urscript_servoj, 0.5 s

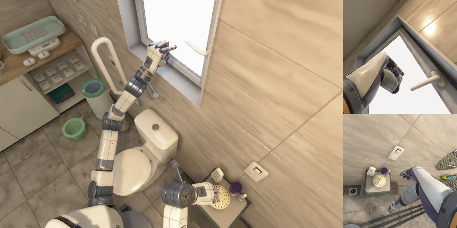R joints 132 0 -80 64 -90 101 -115, 514 85 1328, 0 0 -100, 100 0 0, 96, tips 15 -12 123, 21 106 124, 4 106 125, -13 107 122, -28 104 102. L joints -44 113 104 76 25 -38 37, 515 591 1640, 86 51 -3, -3 -1 -100, 0, tips 21 -45 81, 18 -48 125, 6 -43 74, -10 -40 66, -22 -39 60. Torso joints 656. Base. Camera 377 -31 2168, 10 51 -85, 98 -21 -1
servoj([2.2957, -0.0009, -1.4019, 1.1201, -1.5728, 1.7571, -2.0144]) # right
rq_move(0) # right
set_thumb([0.015, -0.012, 0.123]) # right
set_index([0.021, 0.106, 0.124]) # right
set_middle([0.004, 0.106, 0.125]) # right
set_ring([-0.013, 0.107, 0.122]) # right
set_little([-0.028, 0.104, 0.102]) # right
servoj([-0.7714, 1.9719, 1.8107, 1.3239, 0.4372, -0.6580, 0.6537]) # left
rq_move(255) # left
set_thumb([0.021, -0.045, 0.081]) # left
set_index([0.018, -0.048, 0.125]) # left
set_middle([0.006, -0.043, 0.074]) # left
set_ring([-0.010, -0.040, 0.066]) # left
set_little([-0.022, -0.039, 0.060]) # left
set_torso([0.656])
set_base([0.000, 0.000, 0.0000])

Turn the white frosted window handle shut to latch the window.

servoj([-0.7795, 1.9827, 1.8149, 1.3043, 0.4021, -0.6348, 0.6827]) # left
set_index([0.017, -0.047, 0.125]) # left
set_middle([0.006, -0.044, 0.074]) # left
set_ring([-0.010, -0.040, 0.067]) # left
set_little([-0.022, -0.038, 0.060]) # left
set_base([0.000, 0.000, 0.0001])
